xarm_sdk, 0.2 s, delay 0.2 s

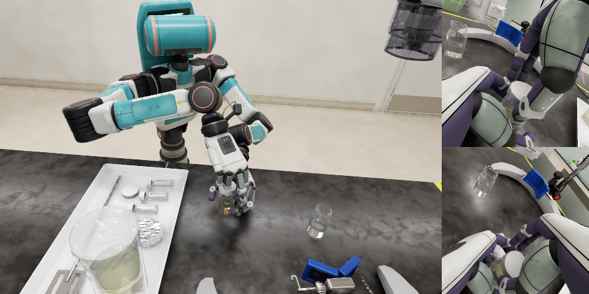R 654 -234 87, 0 0 -100, 99 -15 0, 51, tips 15 15 122, 24 80 123, 6 81 123, -9 31 78, -18 32 70. L 658 -255 38, 14 -90 -42, -99 -15 0, 60, tips 15 -10 122, 24 -85 123, 7 -85 123, -8 -31 78, -18 -32 70. Camera 996 -593 557, -59 55 -58, 66 75 4
right.set_servo_cartesian([654.4, -233.6, 86.8, -179.8, 0.2, 81.1])
right.set_gripper_position(462)
right.move_thumb(14.9, 14.9, 122.0)
right.move_index(23.6, 80.3, 122.9)
right.move_middle(6.0, 80.8, 122.7)
right.move_ring(-8.5, 31.1, 78.1)
right.move_little(-18.1, 32.3, 70.1)
left.set_servo_cartesian([658.2, -255.2, 38.5, -179.7, -65.1, -81.4])
left.set_gripper_position(548)
left.move_thumb(14.9, -9.6, 121.7)
left.move_index(23.6, -84.8, 122.9)
left.move_middle(6.6, -84.5, 122.5)
left.move_ring(-8.3, -31.1, 78.0)
left.move_little(-18.1, -32.2, 70.0)

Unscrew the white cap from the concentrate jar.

right.set_servo_cartesian([654.3, -233.6, 86.7, -179.8, 0.2, 81.1])
right.set_gripper_position(371)
right.move_thumb(14.9, 19.9, 122.0)
right.move_index(23.6, 75.3, 122.9)
right.move_middle(6.0, 75.8, 122.7)
right.move_ring(-8.6, 31.6, 77.8)
right.move_little(-17.5, 32.9, 70.8)
left.set_servo_cartesian([658.3, -255.0, 38.3, -179.8, -65.1, -81.3])
left.set_gripper_position(551)
left.move_thumb(15.1, -9.4, 121.3)
left.move_middle(6.6, -84.7, 122.5)
left.move_ring(-8.4, -30.9, 77.5)
left.move_little(-17.8, -32.6, 69.9)
